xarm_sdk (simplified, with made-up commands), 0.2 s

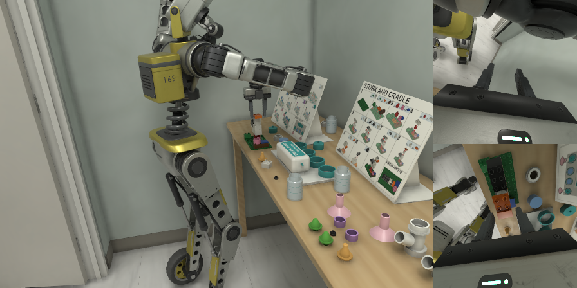R 335 -56 153, 0 0 -100, 91 -41 0, 46. L 156 204 352, -49 38 -78, 9 92 39, 46. Base. Camera -495 -1153 552, 45 82 -36, 86 -51 -9
right.set_servo_cartesian([335.1, -55.8, 153.5, -180.0, -0.3, 65.7])
right.set_gripper_position(355)
left.set_servo_cartesian([156.1, 204.3, 352.3, 153.5, -28.8, -172.0])
left.set_gripper_position(353)
base.move(0.0, 0.0, 0.0)

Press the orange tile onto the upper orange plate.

right.set_servo_cartesian([335.1, -55.6, 153.2, -180.1, -0.3, 65.6])
